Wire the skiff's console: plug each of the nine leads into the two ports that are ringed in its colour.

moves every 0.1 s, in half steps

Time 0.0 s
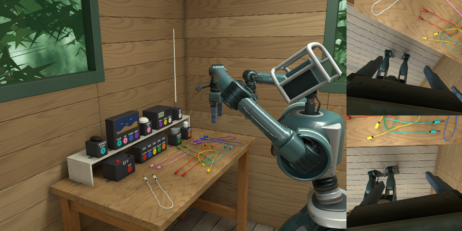C515 R599612662500600499535500594110e671571673 L546595596500600500535500594110e553553523

hold
R500496500 L500496500
R500484500e500484500 L500484500e500484500
R500468500e500468500 L500468500e500466500
R500454500e500454500 L500454500e500456500
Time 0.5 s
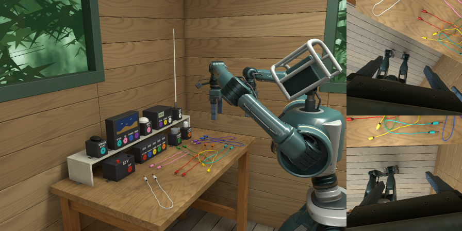C515 R599607662500600500535500594110e671568673 L546591596500600500535500594110e553550523

R500446500e500450497 L500446500e501454502
R500446500e500450497 L500446500e503454500
R500454500e500456500 L500454500e502454499
R500458500e500458500 L500458500e500456500
R500458500e500456500 L500458500e500456500
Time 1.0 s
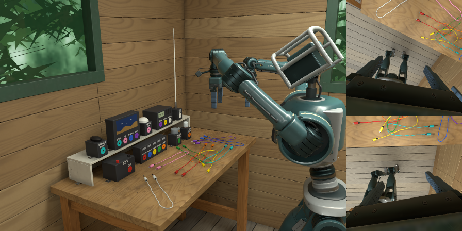C515 R599594662500600499535500594110e671555672 L546578596500600500535500594110e554538523

R500458500e500458500 L500458500e500458500
R500460500e500458500 L500460500e500458500
R500462500e500460500 L500462500e499460498
R500468500e500464503 L500470500e496462498
R500482500e501478504 L500482500e496474498
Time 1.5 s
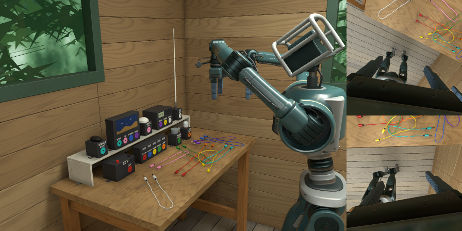C515 R599584662500600500535500594110e671545673 L546568596500600500535500594110e553527523

hold
hold
hold
hold
hold
L501500502
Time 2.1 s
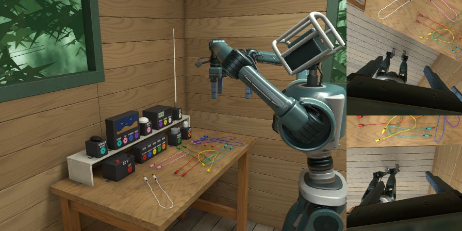C515 R599584662500600499535500594110e671544673 L546568596500600500535500594110e553526523

L504504505503498495500
L509506508507494489500
L514510512512490483500
L522512518516486475500
L527512524519482467500
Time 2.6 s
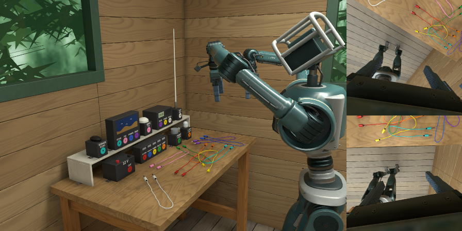C515 R599584662500600499535500594110e671544673 L550570599514598510526486596110e550529521

L531508529523476458500
L534502529525472452500e458550473
L534492529525466442500e454558468
L531480529523460433500e456564464
L524466527521456424500e458570460
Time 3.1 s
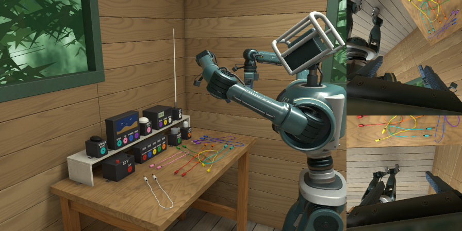C515 R599584662500600499535501594110e671544673 L558569607551576540483463591110e539542514

L512454524518452417500e460580453
L491442517515448406500e463586448
L468434508510448397500e469592443
L442430495505450391500e477598439
L415432483502450383500e486598432
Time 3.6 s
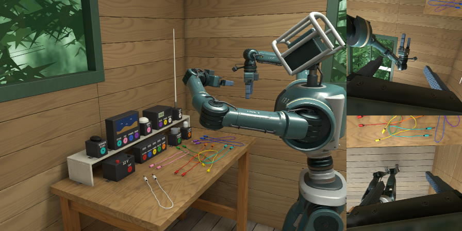C515 R599584662500600499535501594110e671544673 L551553609565513575424501566110e531564500

L387444468498452376500e494600425
L363462451497458369500e507602423
L344486436498460363500e517598419
L334514420498464363500e529588415
L331544404500468362500e538580416
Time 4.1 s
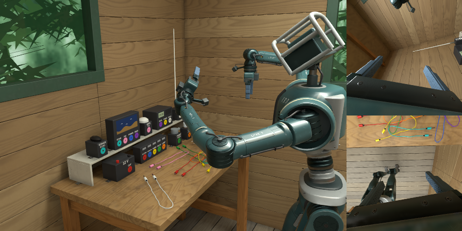C515 R599584662500600499535501594110e671544673 L513549593513463592461583539110e533588479

L339570391504470364500e548570413
L352598383507470364500e555560415
L373618376510470369500
L396634370513468372500
L426644372513468379500
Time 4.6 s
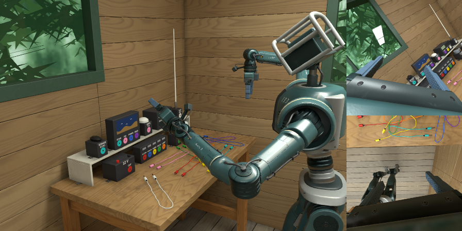C515 R599584662500600499535501594110e671544673 L479578561448481583553570549110e548602457

L453648374513466385500
L478648377512464393500
L499646380507462403500
L515640388499462416500
L527626393489464429500
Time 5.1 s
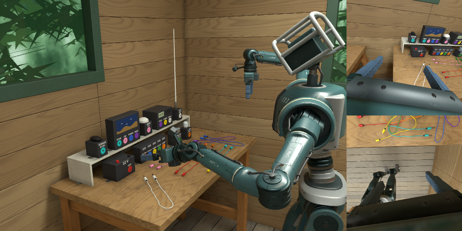C515 R599584662500600499535501594110e671544673 L478615530428534561567508574110e564601440

L537618396484466438500e538470462
L542602402482470448500e535474470
L548590410479474455500e530472473
L550574419479476461500e522468480
L549562430481480464500e517472483
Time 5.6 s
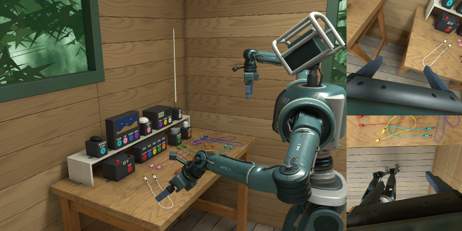C515 R599584662500600499535500594110e671544673 L490639506439571535547497588110e572592432

L547548440482482468500e513474487
L541538449484486474500e508482494
L536528458487488480500
L529522469489490483500
L521514478493494488500
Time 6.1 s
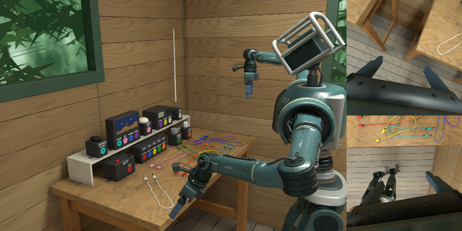C515 R599584662500600499535500594110e671544673 L499647495452586519536500593110e575587429

L511508488
L503502495499500498500
hold
hold
hold
R499500498
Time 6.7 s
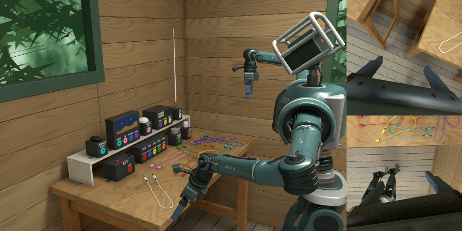C515 R599584662500600499535500594110e671544673 L500647494453586518535500594110e575585429

R496502495497502502500
R493504491493508503500
R486506483488514507500
R480508475483518508500
R475508466476524512500e502508503
